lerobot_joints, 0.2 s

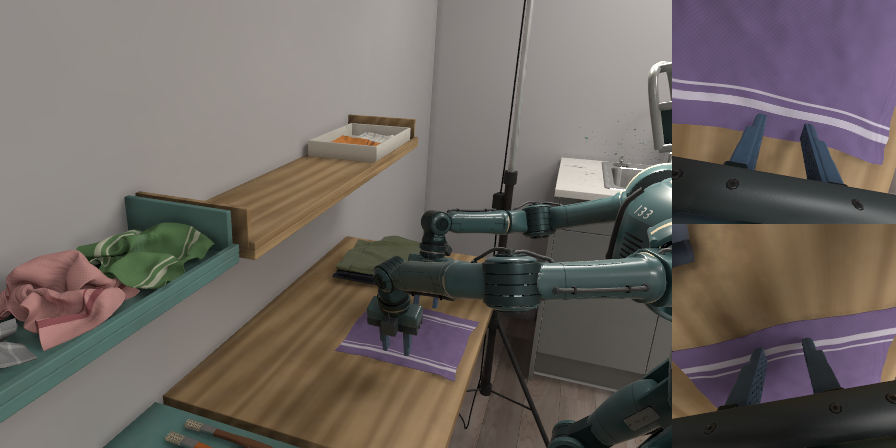R joints 66 17 -64 66 73 -86 -48, 561 -62 833, -1 26 -96, -100 0 1, 39. L joints 92 34 -112 71 -67 62 -60, 560 182 835, 0 -27 -96, -100 1 0, 38. Torso joints 355. Base. Camera 243 1227 1509, 38 -86 -33, -91 -41 1
{"right_j1.pos": 65.6, "right_j2.pos": 17.1, "right_j3.pos": -64.3, "right_j4.pos": 65.8, "right_j5.pos": 73.0, "right_j6.pos": -85.8, "right_j7.pos": -47.9, "right_grip.pos": 36, "left_j1.pos": 91.8, "left_j2.pos": 34.1, "left_j3.pos": -111.9, "left_j4.pos": 71.4, "left_j5.pos": -67.4, "left_j6.pos": 62.3, "left_j7.pos": -60.4, "left_grip.pos": 35, "t1.pos": 355.1, "forward.pos": 0.0, "left.pos": 0.0, "turn_left.pos": 0.0}

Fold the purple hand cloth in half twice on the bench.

{"right_j1.pos": 64.9, "right_j2.pos": 16.8, "right_j3.pos": -64.5, "right_j4.pos": 65.1, "right_j5.pos": 72.4, "right_j6.pos": -84.9, "right_j7.pos": -48.3, "right_grip.pos": 36, "left_j1.pos": 90.8, "left_j2.pos": 33.7, "left_j3.pos": -112.0, "left_j4.pos": 71.1, "left_j5.pos": -67.7, "left_j6.pos": 61.4, "left_j7.pos": -60.5, "left_grip.pos": 35, "t1.pos": 355.1, "forward.pos": 0.0, "left.pos": 0.0, "turn_left.pos": 0.0}
